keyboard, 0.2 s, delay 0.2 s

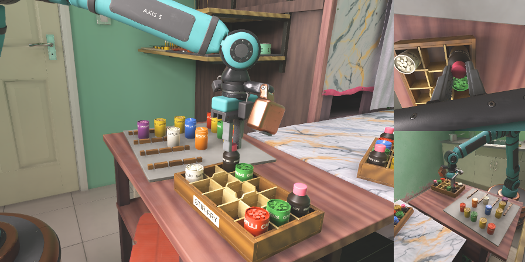R 92 242 651, 0 100 0, 77 0 64, 23. Camera 347, 1 31 95, 100 -2 0

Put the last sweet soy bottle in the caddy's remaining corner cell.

> f1 x5
